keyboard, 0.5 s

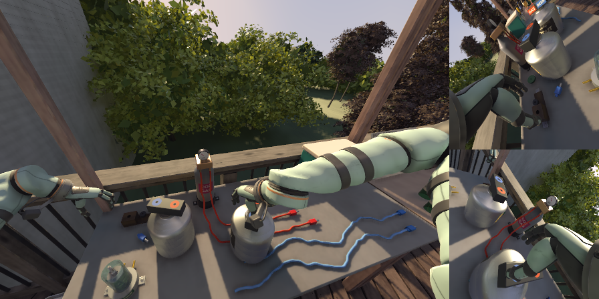R 63 394 287, 0 100 0, -55 0 83, 63, tips 12 1 104, 20 77 105, 5 77 106. L -438 466 338, 1 100 0, -80 0 -60, 54, tips 13 -6 105, 20 -72 106, 5 -72 105. Base. Camera 667, 1 53 85, 100 -1 0

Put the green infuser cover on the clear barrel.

R> a1 x1 L> a1 B 0 62 -16.1
